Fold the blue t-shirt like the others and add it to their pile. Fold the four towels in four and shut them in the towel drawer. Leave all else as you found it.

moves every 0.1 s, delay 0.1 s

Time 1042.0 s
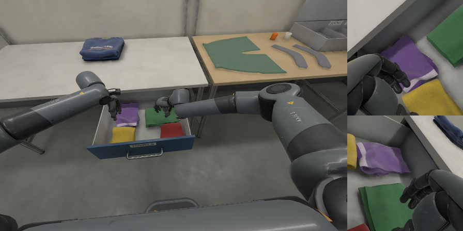C553 R484653372495600504421493562044t517516624i526577624m506577624r485577621e573567312 L428631352504593463512463408044t517484623i526423624m506423625r485423621e382566268 E495552

hold
R500500500501499501500
hold
R500500500500500500500
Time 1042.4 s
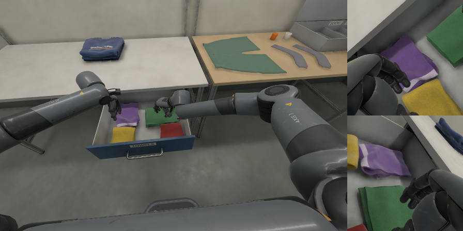C553 R483653372493600506420491559044t517516624i526577624m506577624r485577621e574568312 L428631352504593463512463408044t517484623i526423624m506423625r485423621e382566268 E495552

hold
hold
hold
L501500500e503513498
Le506528494
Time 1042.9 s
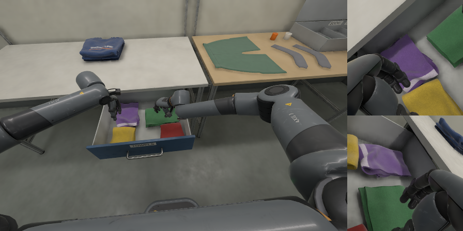C553 R483653372493600506420491559044t517516624i526577624m506577624r485577621e573568312 L428631352504593463512463408044t517484623i526423624m506423625r485423621e383569267 E495552

L501500500e510534494
L501500500e513535495
L501500500500501500500e516536495
L501500500e519536496
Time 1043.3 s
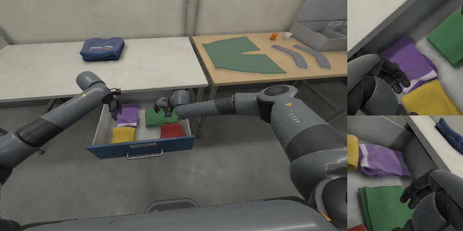C553 R483653372493600506420491559044t517516624i526577624m506577624r485577621e574568312 L428631352505593463511463408044t517484623i526423624m506423625r485423621e388584265 E495552

L501500500e522534497
L501500500e526533498
L501500500e529531499
L502500500e531528500
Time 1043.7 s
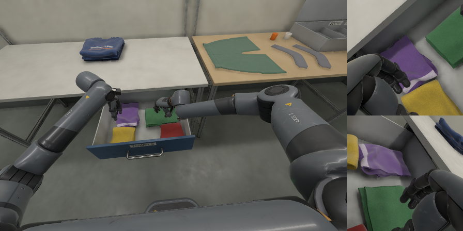C553 R483653372493600506420491560044t517516624i526577624m506577624r485577621e574568312 L428631352505593463512463408044t517484623i526423624m506423625r485423621e399598264 E495552

R500499500 L501500498t500495500i500505500m500505500r500505500e524521498
R500496500500501500500 L500499494501500501500t500490500i499510500m500511500r501511500e507509494
R501492499500502499500 L499498489502501501500t500489500i499511500m500512500r501512500e494502489
R502489499499502499500 L498498483502501500500t500489500i499511500m500513500r501512500
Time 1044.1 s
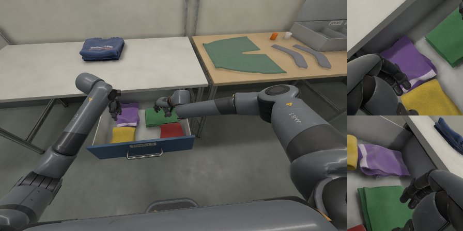C553 R484652372494600506421492561044t517516624i526577624m506577624r485577621e574567312 L427631349504593464512464407027t517476624i525432625m506433625r486432621e404604261 E495552

R503486500499503499500 L498497478502500500500t500490500i500505500m500506500r500505500
R504484500499503499500 L498498476503500500500t500498500i500505500m500505500r500505500
R506483499499503500500e507486501 L498499474503500500500t500497500i500504500
R507483499499504500500 L497499474503500500500t500494498i500504499m500503499
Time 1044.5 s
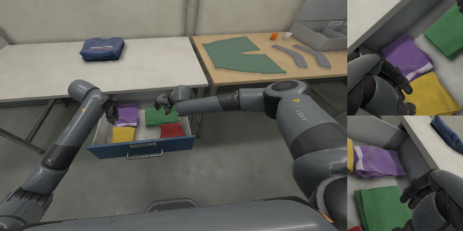C553 R486645372495600504424493564044t517516624i526577624m506577624r485577621e577562312 L426630339504595469512468406013t517469624i525439625m506440625r486440621e401606250 E495552

R507483498499504499500 L497499474503501501500t500499500i500501500m500501500
R508483498499503499500 L497500474503501501500t500496499i500502499m500501499
R509482499499504499500 L497501474503500500500t501489496i499507498m500503498
R511482499499504499500 L496502473504500500500t500499500i500500501m500500499
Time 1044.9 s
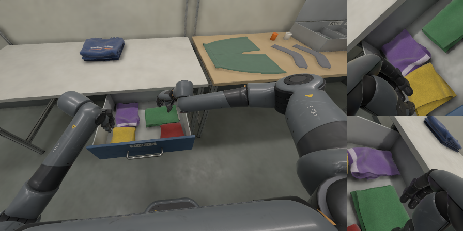C553 R489638371496600504428495569044t517516624i526577624m506577624r485577621e581558312 L425630328503597474512474404003t517462622i524443623m506442624r486440621e399608237 E495552

R513482498498504498500 L495502472506500500500t501495499i500502500m500501500e503504460
R514482497498505498500 L495503471506500500500t501492497i500504498m500502499e507504458
R515482497499505499500 L495504472505500501500t499505502i500498500m500498501e507500457
R517483497499505499500 L496505473505500501500e507496458
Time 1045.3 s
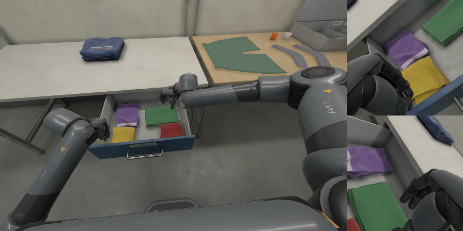C553 R495630370498600502433498574044t517516624i526577624m506577624r485577621e587552310 L422631316502598483512483402000t518457621i524445623m506444623r486440621e401609218 E495552

R518484497499505499500 L498506476506500500500t499508503
R518487497499505499500 L499507479508501500500e517498459
R516489498499505499500 L501507484508501501500e541512464
R514492499499504499500 L502507488508500501500e572526476
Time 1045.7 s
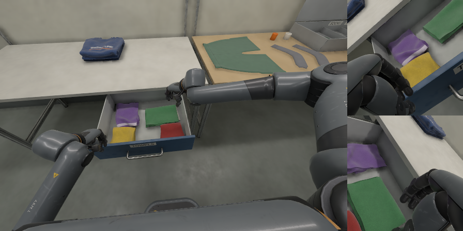C553 R503624369500600501439499579044t517516624i526577624m506577624r485577621e593547307 L421634307501600494512494401008t516465624i525441624m506441624r486440621e411609201 E495552

R512494499499503499500 L502508492508500501500e595527487
R511495499499504500500 L501509492507500501500e605518498
R514494498500505500500 L501514490508500501500e586500493
R518493498500505500500 L502520487510500502500e547483474
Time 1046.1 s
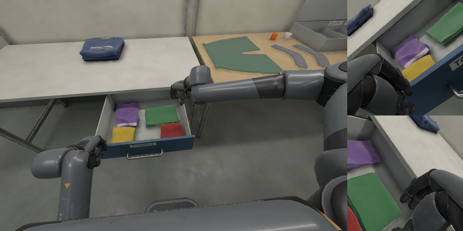C553 R508621368500600500444500583044t517516624i526577624m506577624r485577621e596545304 L421639303500600506512506401008t516465624i525441624m506441624r486440621e451616196 E495552

R519492497500506500500 L501523487512500502500e514476462
R519493497500507500500 L501525489513500501500e499476462
R519496498500506500500 L502525493513500501500e494479470
R519497499500505500500 L503524497512500501500e491484478
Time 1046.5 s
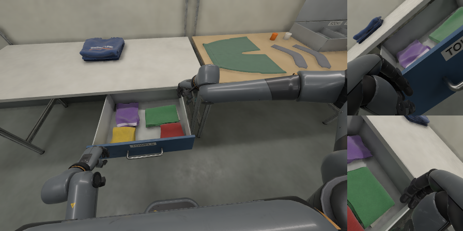C553 R517618368500600500452500588044t517516624i526577624m506577624r485577621e602543300 L422649299497597524512524404008t516465624i525441624m506441624r486440621e454606182 E495552

R520498499500505500500 L503525499511500500500e490489486
R519498498500505499500 L504526500510500500500e492493491
R517498498500505499500 L504524501510499501500e496496496
R516498499500505500500 L504522502509499501500e501500500
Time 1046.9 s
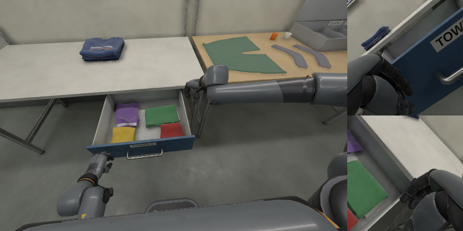C553 R525617367500600500459500591044t517516624i526577624m506577624r485577621e606542295 L423660300495592539512539409008t516465624i525441624m506441624r486440621e451603177 E495552

R513499500500504500500 L505519502507500501500e502502502
R510500500 L504514503506500501500e501503503
R506500500499501500500 L501508502e501502502
Le500501501
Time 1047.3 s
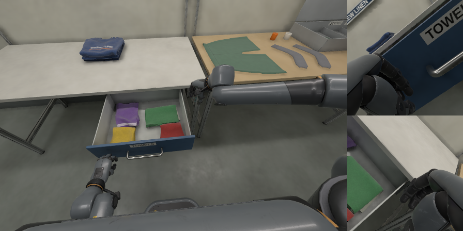C553 R530617367500600500462500593044t517516624i526577624m506577624r485577621e608541293 L424666301494588547511547412008t516465624i525441624m506441624r486440621e451604178 E495552

L500500500
hold
hold
hold
L499500503
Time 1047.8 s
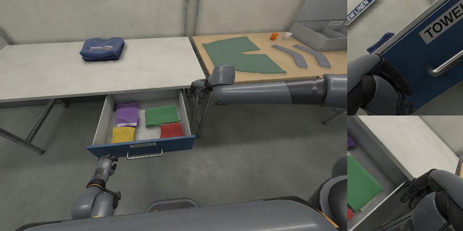C553 R530617367500600500463500593044t517516624i526577624m506577624r485577621e608541293 L425666301494588546511547412008t516465624i525441624m506441624r486440621e451604178 E495552

L498499505501501500500
L498499507
L498500507
L499500508
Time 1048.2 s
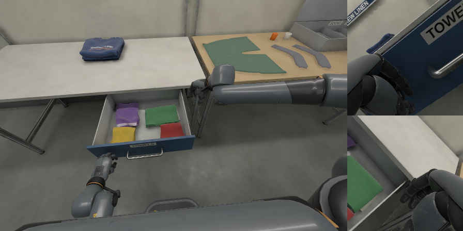C553 R530617367500600500462500593044t517516624i526577624m506577624r485577621e608541293 L424666304495588547510548413008t516465624i525441624m506441624r486440621e450606180 E495552

L500499508
L499500508501500500500
L499500508
L499500508
